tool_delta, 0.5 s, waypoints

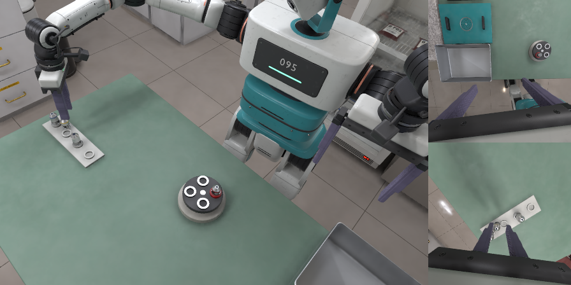R -390 734 678, -3 100 -7, 13 -7 -99, 36. L 320 491 333, 0 100 0, -81 0 59, 128. Base. Camera 824, 8 78 62, 100 -10 0

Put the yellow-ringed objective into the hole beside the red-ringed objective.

R485491501500499497500 L500500500 B500500500
